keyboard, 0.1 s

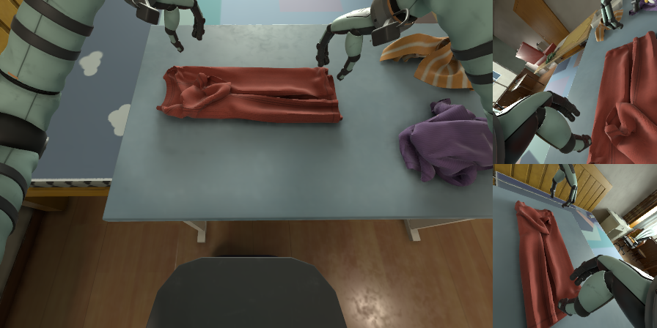R 164 312 338, 1 99 -13, -53 11 84, 35, tips 13 16 104, 18 63 105, 3 63 105. L -118 312 414, -1 100 0, -64 0 -77, 35, tips 12 -15 104, 18 -63 105, 3 -64 106. Base. Head 0 50. Camera 1213, 0 92 40, 100 0 0

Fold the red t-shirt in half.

R> d8 s1 i1 q2 L> d16 f1 w1 e2
